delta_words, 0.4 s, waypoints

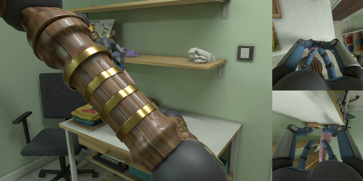R 59 451 943, -16 48 86, -86 -49 12, 54, tips 0 -37 179, 36 0 179, 0 37 179, -37 0 179. L -87 211 1120, 59 80 13, 81 -59 -2, 4, tips 0 12 175, 11 3 173, -2 -12 175, -12 0 175. Base. Camera 617, -1 28 96, 100 4 0

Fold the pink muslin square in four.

R down 8 near 7 ccw 3 tipright 6 close 1t500500500i499500500m500499500r501500500 L left 8 down 34 near 31 tipnear 1 tipleft 2 close 4t500486491i478497485m501524483r525501482 B500500500
